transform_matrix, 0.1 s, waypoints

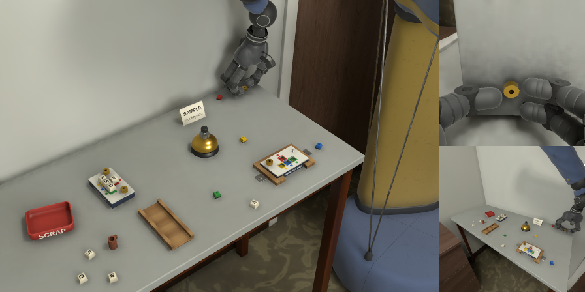R -73 -635 5, -12 -17 -98, 57 -82 8, 20, tips 0 -22 159, 15 21 160, -15 20 160. Camera 1293 -825 919, -77 7 -64, 9 100 0
matrix: 0.815 0.567 -0.119 -0.073 0.546 -0.820 -0.172 -0.635 -0.195 0.075 -0.978 0.005; gripper: 0.020; thumb: 0.000 -0.022 0.159; index: 0.015 0.021 0.160; middle: -0.015 0.020 0.160

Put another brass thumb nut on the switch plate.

matrix: 0.815 0.567 -0.119 -0.073 0.546 -0.820 -0.171 -0.634 -0.195 0.074 -0.978 0.004; gripper: 0.015; thumb: 0.000 -0.017 0.159; index: 0.015 0.017 0.160; middle: -0.015 0.015 0.160
